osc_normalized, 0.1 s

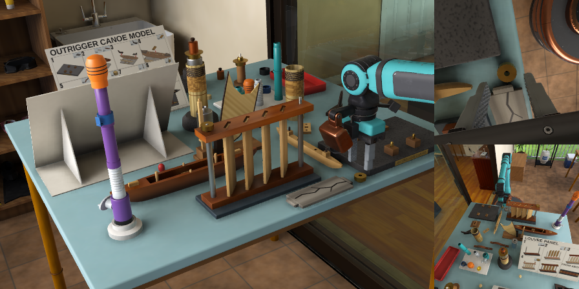R 457 183 59, 0 0 -100, -94 -34 0, 46. Camera -693 697 724, 89 -12 -44, -17 -98 -7

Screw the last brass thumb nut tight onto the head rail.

[0.000, -0.004, -0.069, 0.000, 0.000, 0.000, 0.16]
